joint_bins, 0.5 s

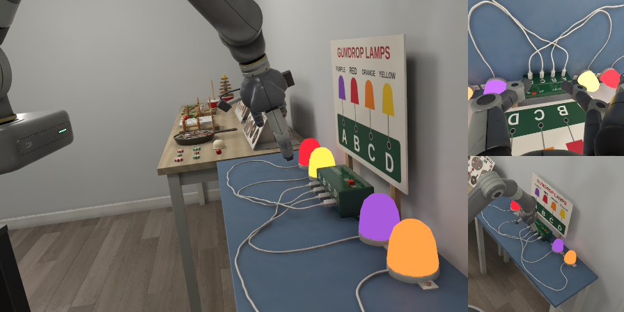R joints 14 37 31 108 -21 28 -85, 635 168 181, 22 25 -94, -17 96 22, 55, tips 0 -40 176, 30 125 157, 0 38 178, -30 124 157. Torso joints 892. Camera 640 -732 400, -13 96 -25, 99 10 -12

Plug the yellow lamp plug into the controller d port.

127 126 127 130 131 126 127 92 128 128 128 128 128 128 128 128 128 128 127 128 128
